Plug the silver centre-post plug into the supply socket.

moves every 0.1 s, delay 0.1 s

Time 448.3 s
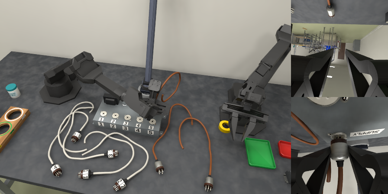C545 R508689424517567572404494528030 L571658359463540416592500460025

R499500500496500501500
hold
R500498499497501501500
hold
hold
R498513500499501503500
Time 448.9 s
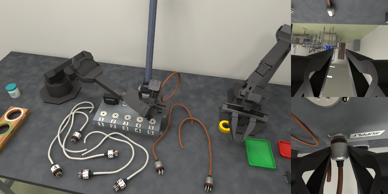C545 R508689424517568571404495528030 L571658359463540416592500460025

R495527501500501506500
R493536501501501508500
R491543501501501509500
R490546501501501510500
R489549501501501511500
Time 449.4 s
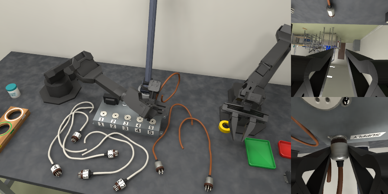C545 R508691424517567572404495528030 L572658359463540416592500460025

hold
R490543501
R495525501499500507500
R500506500499500502500
R503491500498500499500
R505480501498500497500
R505477501
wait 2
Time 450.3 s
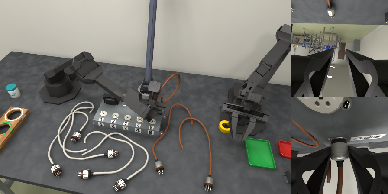C545 R508691424517568572404495528030 L572658359463540416592500460025

R504482500499501497517
R503487500499501498500
R503488500
R502488498
R500485491
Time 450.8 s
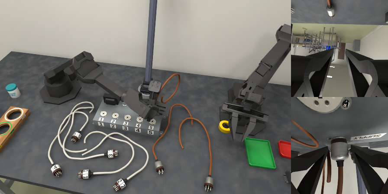C545 R508691424517568572404494528047 L572658359463540416592500460025

R497480482
R488473472
R478470467
R468467470
R463461477
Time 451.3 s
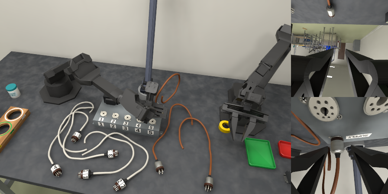C545 R502687416517567572404493529047 L572658359463540416592500460025

R467457485
R475459492
R485469497
hold
hold
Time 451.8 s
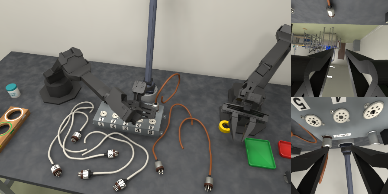C545 R493679412517567572405493529047 L572658359463540416592500460025

hold
hold
hold
hold
hold
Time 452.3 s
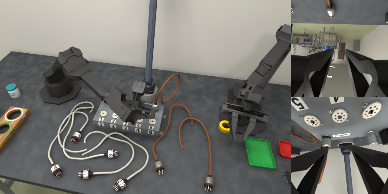C545 R493679412517567572405493529047 L572658359463540416592500460025

hold
hold
hold
hold
hold
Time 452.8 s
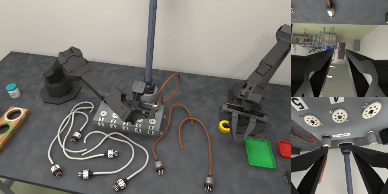C545 R493679412517567572405493529047 L572658359463540416592500460025

done
